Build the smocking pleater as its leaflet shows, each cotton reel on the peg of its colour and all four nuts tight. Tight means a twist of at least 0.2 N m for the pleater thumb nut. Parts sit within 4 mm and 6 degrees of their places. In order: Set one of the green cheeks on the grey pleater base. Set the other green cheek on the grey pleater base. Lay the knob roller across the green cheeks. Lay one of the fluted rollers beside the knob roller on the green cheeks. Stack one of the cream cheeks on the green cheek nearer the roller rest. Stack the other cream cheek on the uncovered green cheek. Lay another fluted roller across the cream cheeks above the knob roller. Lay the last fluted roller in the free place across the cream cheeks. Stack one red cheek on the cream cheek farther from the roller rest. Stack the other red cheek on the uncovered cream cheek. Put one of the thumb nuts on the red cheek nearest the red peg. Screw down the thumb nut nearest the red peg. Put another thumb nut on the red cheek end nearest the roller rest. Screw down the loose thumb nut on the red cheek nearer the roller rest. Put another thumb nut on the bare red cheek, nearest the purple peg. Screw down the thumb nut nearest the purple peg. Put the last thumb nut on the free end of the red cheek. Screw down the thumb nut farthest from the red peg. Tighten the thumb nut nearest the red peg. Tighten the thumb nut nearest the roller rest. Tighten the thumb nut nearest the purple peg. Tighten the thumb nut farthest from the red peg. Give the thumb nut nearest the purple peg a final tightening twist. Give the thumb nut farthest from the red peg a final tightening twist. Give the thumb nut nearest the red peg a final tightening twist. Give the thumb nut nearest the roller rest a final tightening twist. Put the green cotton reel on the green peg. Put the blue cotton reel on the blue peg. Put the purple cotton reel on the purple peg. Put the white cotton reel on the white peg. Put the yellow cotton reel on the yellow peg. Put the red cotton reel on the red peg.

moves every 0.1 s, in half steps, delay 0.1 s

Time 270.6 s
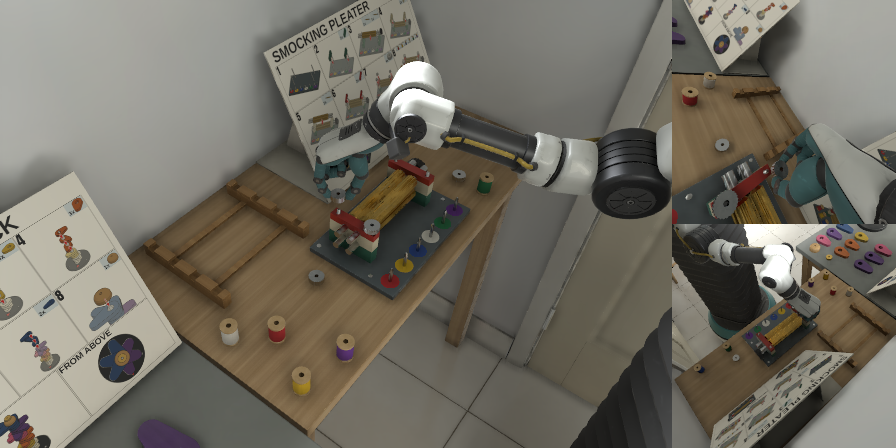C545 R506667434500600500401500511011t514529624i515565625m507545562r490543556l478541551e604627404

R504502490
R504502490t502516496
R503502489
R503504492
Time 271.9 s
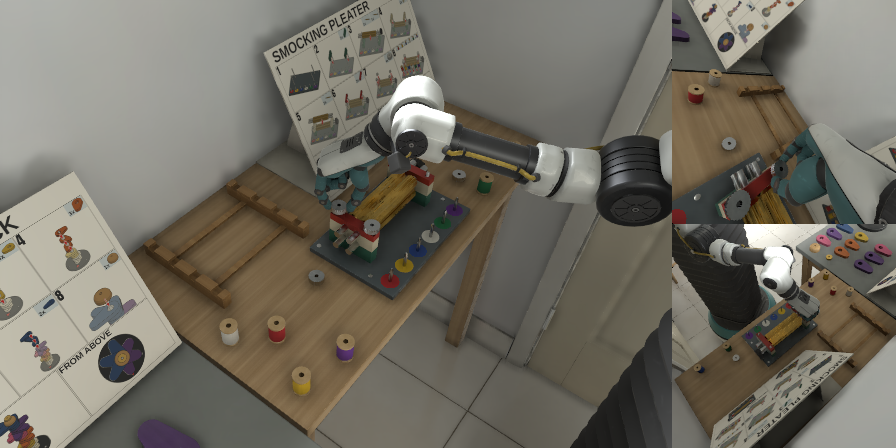C545 R506671431500600500401500511011t515529624i515565625m507545563r490543556l478541551e605629402

Rt496496500i504504500m500500503r500499503
Rt490499500i510500500l501499502
Rt486504500i514495500r500500502
Rt486507500i512493500m500500502l501500502
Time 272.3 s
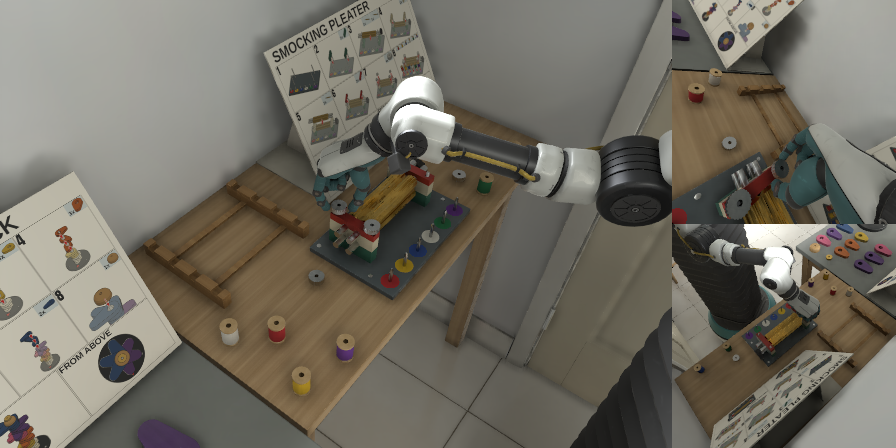C545 R507671431500600499401500511016t511526624i519569625m507545566r490542559l478540553e605629402

Rt494509500i505492500r500500501
Rt504512499i498489498r500500501l500500501
Rt511515498i493486496
Rt514510499i493488496m500500501r500500501
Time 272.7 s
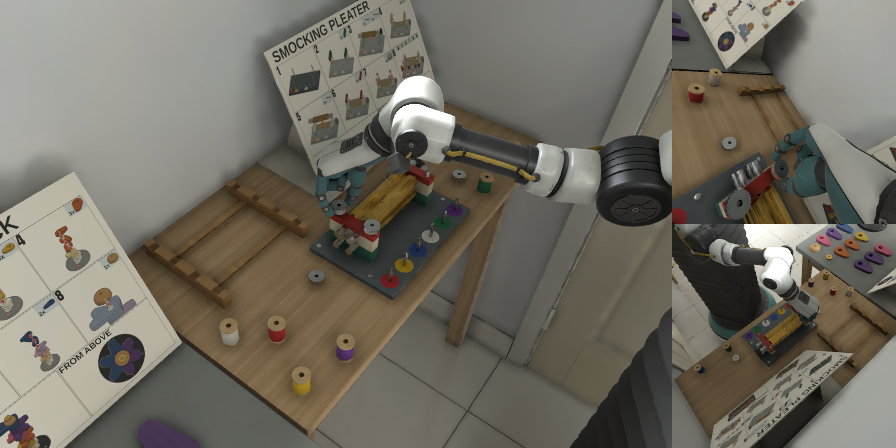C545 R507671431500600499401500511003t500535624i530560625m507545568r490542561l479540555e605629402

Rl500500501
hold
Rt512510497i494488495
Rt513511497i493488495
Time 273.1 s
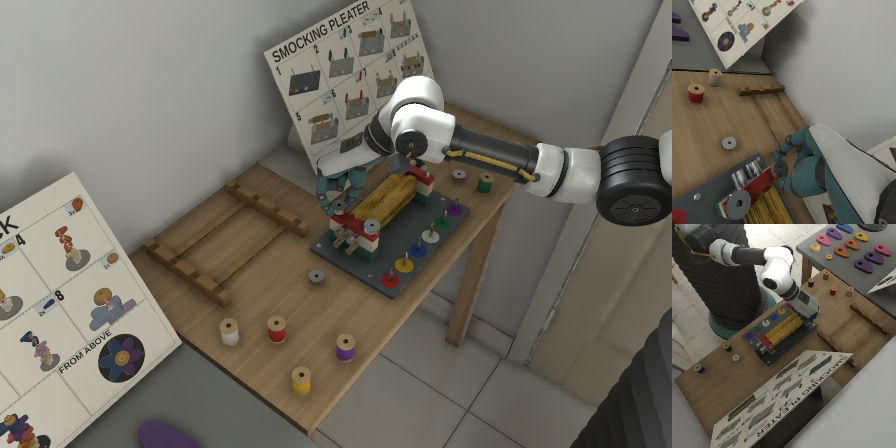C545 R506671431500600499401500511004t503534625i528561626m507545568r490542561l478540556e605629402

Rt514512496i493487495
Ri494487495
Rt512515495i495486495
hold
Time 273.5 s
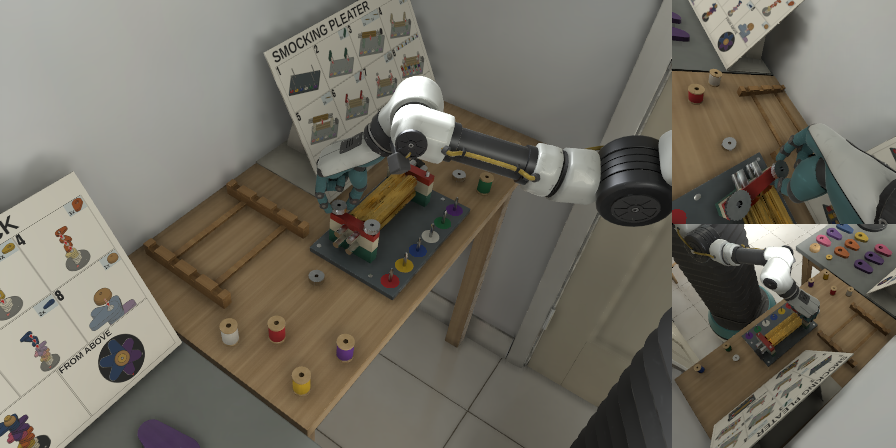C545 R506671431500600499401500510009t509530625i521564626m507545568r490542561l478540556e605629402

Rt503500499i496500499r500500501
Rt501498499i498502499
Rt500496500i499504500
Rt498497500i502503500
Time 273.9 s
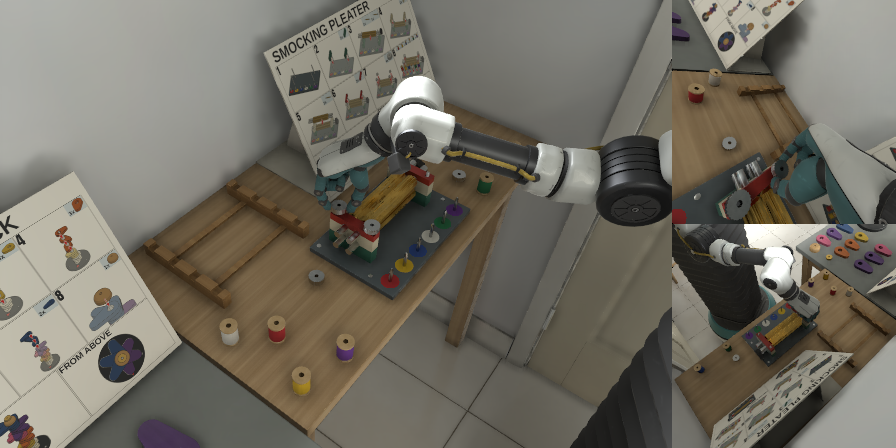C545 R506671431500600499401500510013t515528625i515567625m507545569r490542562l478540556e605629402

Rt493499500i508501500
Rt487503500i512497500
Rt486507500i514493500
Rt491508500i508492500m500500501
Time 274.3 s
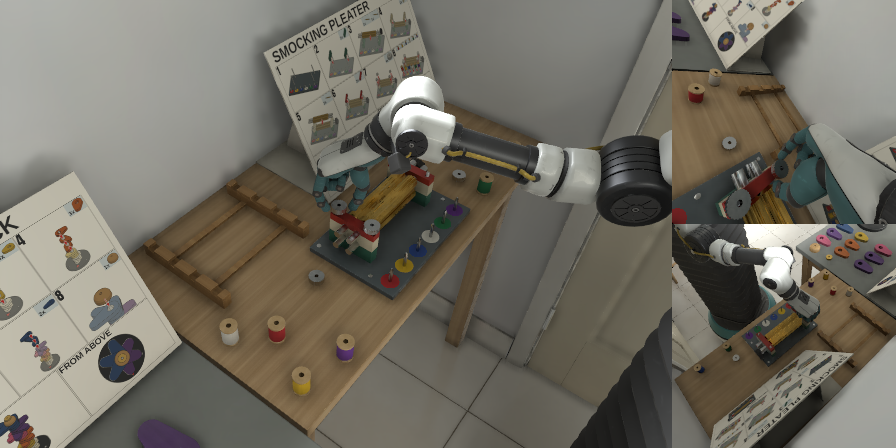C545 R507671431500600500401500511016t508526625i523569625m507545569r490542562l478540556e605629402

Rt500510500i500490499
Rt509514499i494487497
Rt512515497i493485495
Rt513509498i494489496
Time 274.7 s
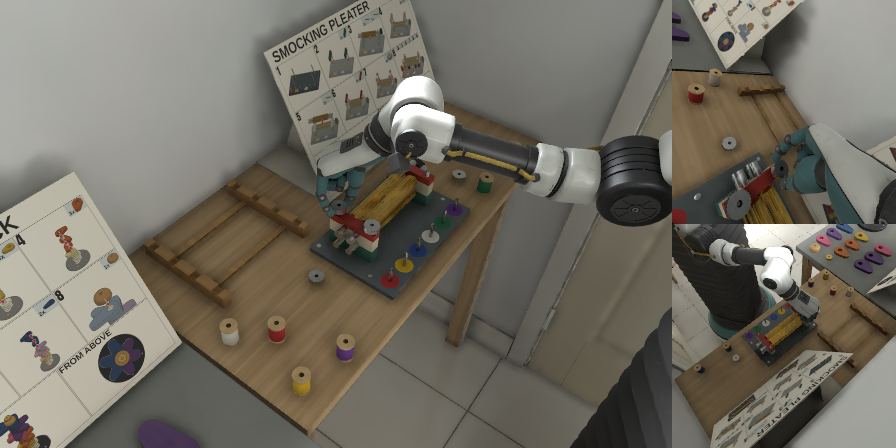C545 R506671431500600499401500511002t501535625i529560625m507545569r490542562l478540556e605629402

Ri494489496
Rt513509498i493489496
Rt513510497
Rt513512496i494488495
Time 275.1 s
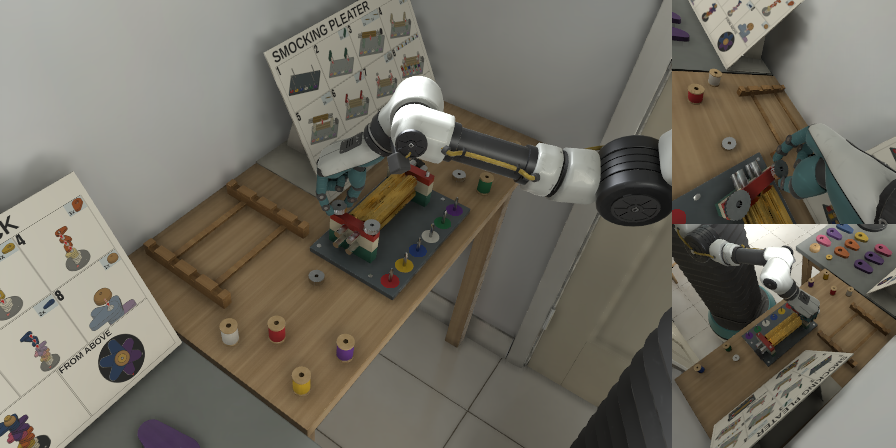C545 R506671431500600499401500510005t504533625i526561626m507545569r490542562l478540556e605629402

Rt512513496i494487495
Rt512515495
Ri496485495
Rt509516495
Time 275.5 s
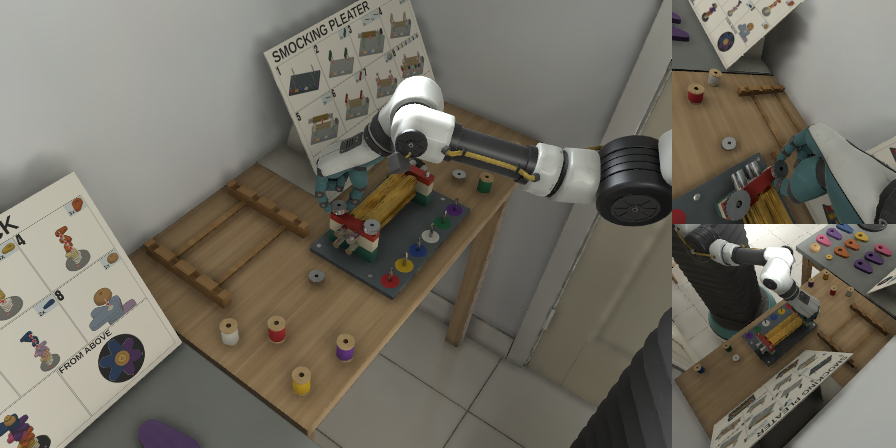C545 R506671431500600499401500510010t511530625i519564626m507545569r490542562l478540556e605629402

Rt502499499i497501499
Rt501496499i499504499
R501496496t499496500i500504500
Rt495497500i505502500
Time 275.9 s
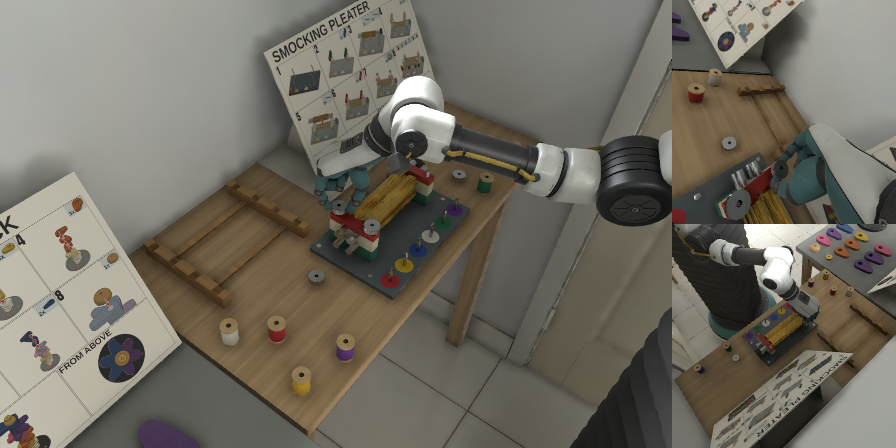C545 R506671431500600499401500510013t515528624i515567625m507545569r490542562l478540556e605629402

Rt489501500i511499500
Rt485506500i514495500
Rt487508500i511493500
Rt496509500i504491499
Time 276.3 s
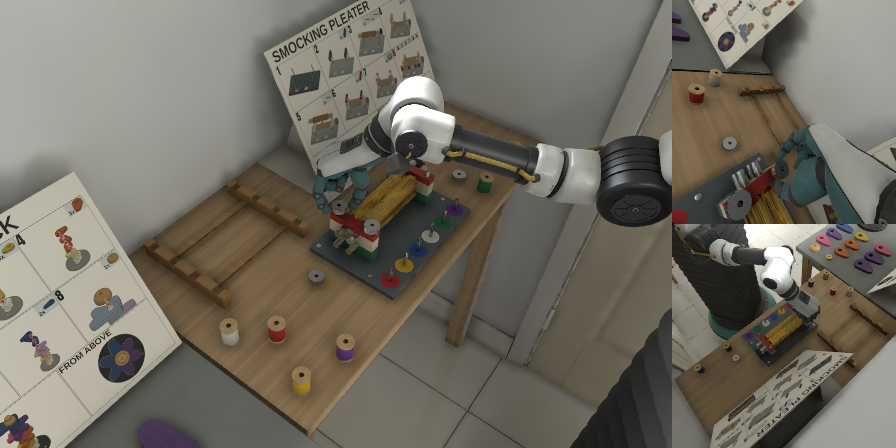C545 R506671431500600499401500511014t504527625i526567626m507545569r490542562l478540556e605629402

Rt506512499i496488498
Rt512515498i492485496
Rt513509499i493489497
Rt513509499
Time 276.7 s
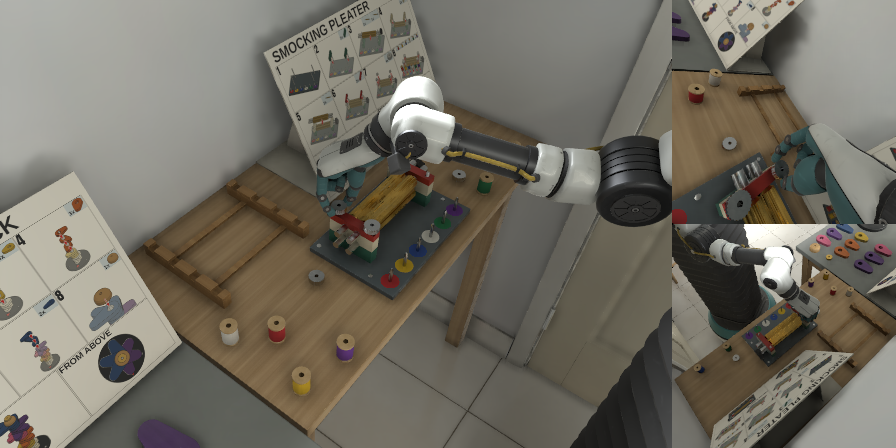C545 R506671431500600499401500511001t501536624i529559625m507545569r490542562l478540556e605629402

Rt513509498
Rt512511497i494489495
R503498497t513512496
Rt513513496i494488495
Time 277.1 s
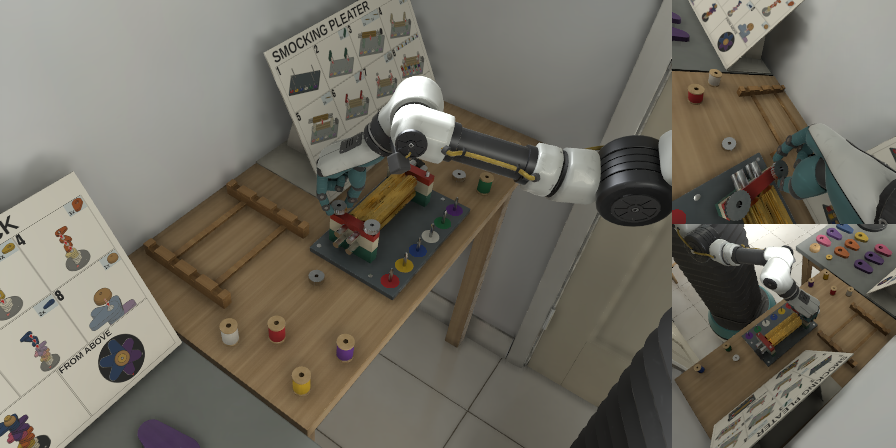C545 R506671431500600499401500510006t505532625i526561626m507545569r490542562l478540556e605629402

Rt512514495i495487495
Rt511515495i495486495
hold
Rt503500500i497500500
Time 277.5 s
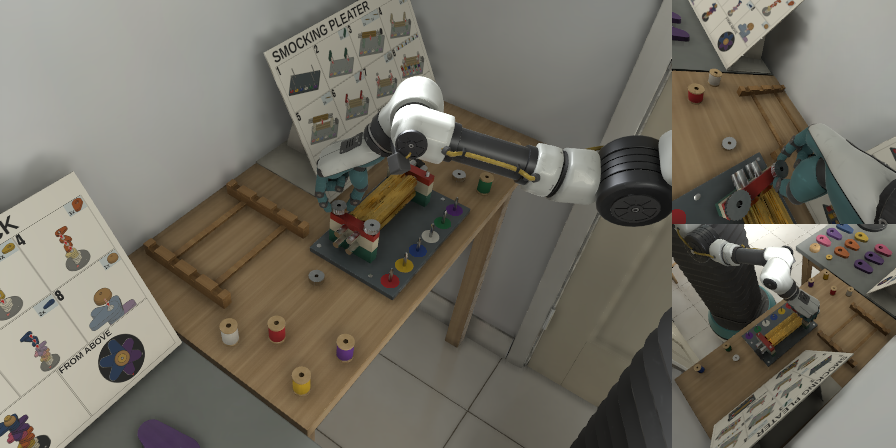C545 R506671431500600499401500510010t512530625i518565626m507545569r490542562l478540556e605629402

Rt501497500i499503500
Rt500495500i500504500
Rt497497499i503503499
Rt491500499i508500499
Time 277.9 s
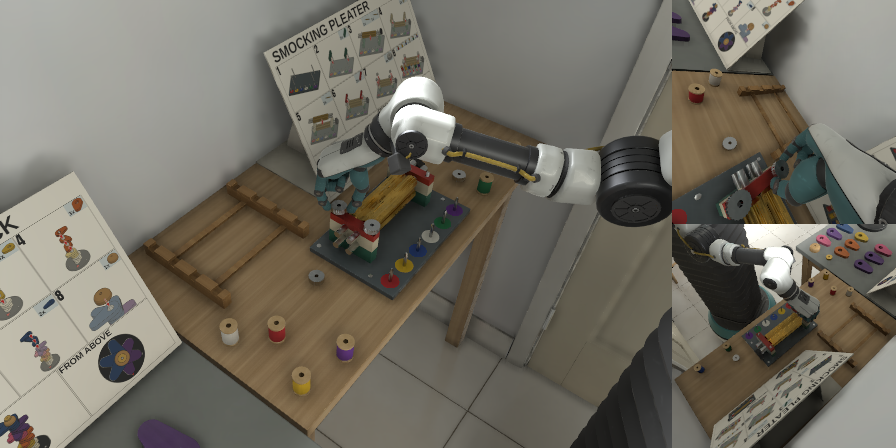C545 R507671431500600499401500510015t515527625i515568626m507545569r490542562l478540556e605629402

Rt486504500i513496500
Rt486507500i513493500
Rt493508500i507492500
Rt502511499i499490498
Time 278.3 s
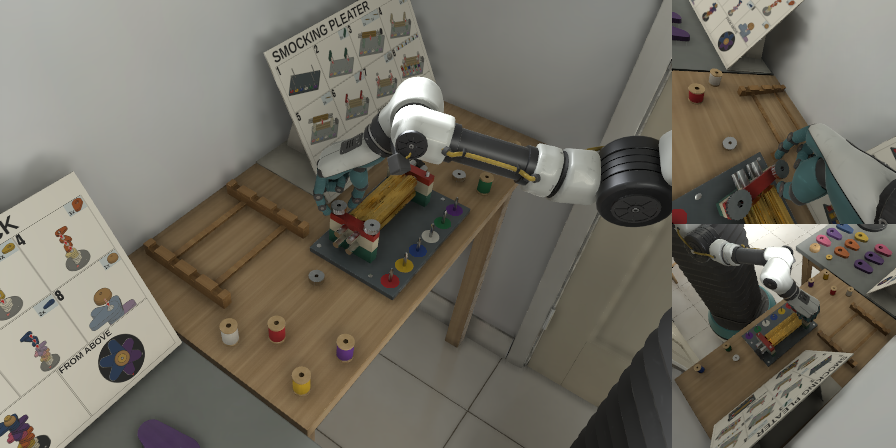C545 R507672431500600499401500511012t501528625i528565626m507545569r490542562l478540556e605629402

Rt510514499i493486497
Rt512514498i493486496
Rt513509499i494489496
hold
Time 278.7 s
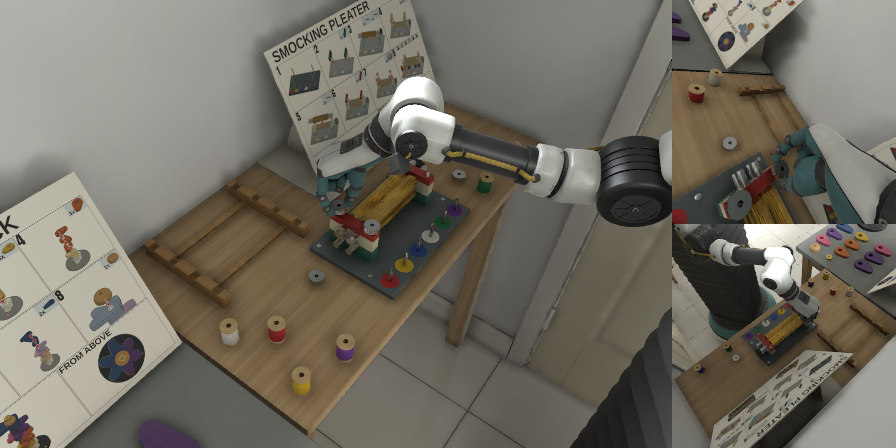C545 R506671431500600499401500511002t501535624i528559626m507545569r490542562l478540556e605629402

Rt513509498i493489495
Rt513511497i493489495
Rt513512496i493488495
Rt512514495i495487495
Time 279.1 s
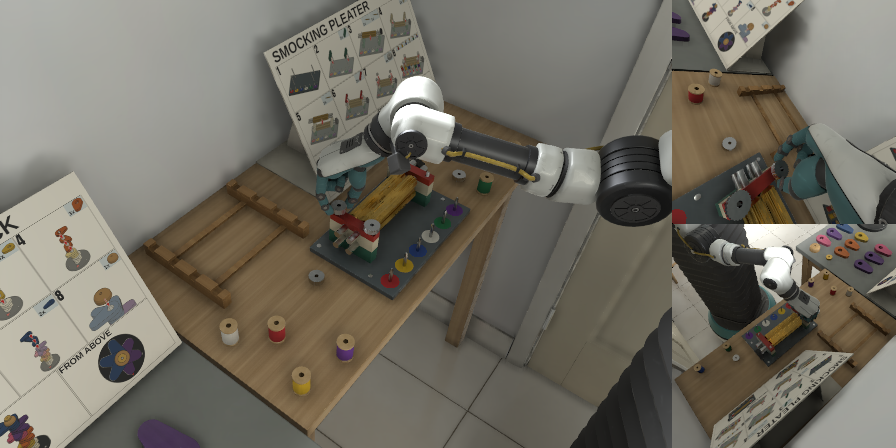C545 R506671431500600499401500510007t506532625i524562626m507545569r490542562l478540556e605629402

Rt511515495i496486495
Ri497485495
Rt508516495
Rt501498500i498502500
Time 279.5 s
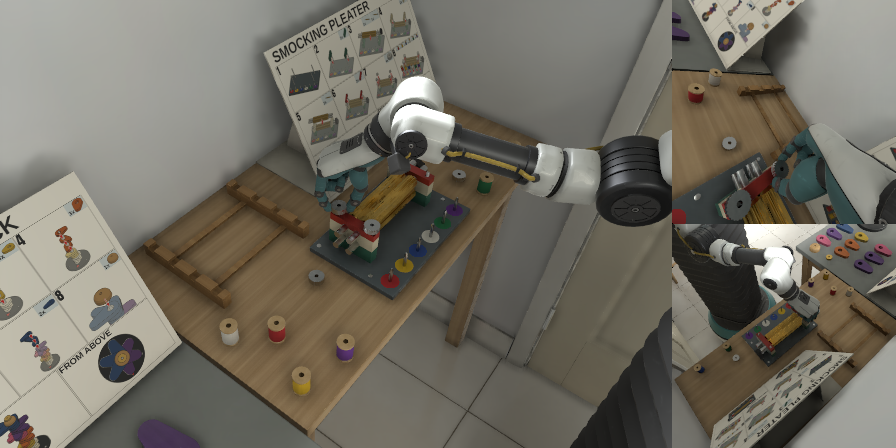C545 R506672431500600499401500510010t514530625i517565626m507545569r490542562l478540556e605629402

Rt500495499i500505500
Rt498496500i501504500
Rt493498500i506502500
Rt488502500i512497500
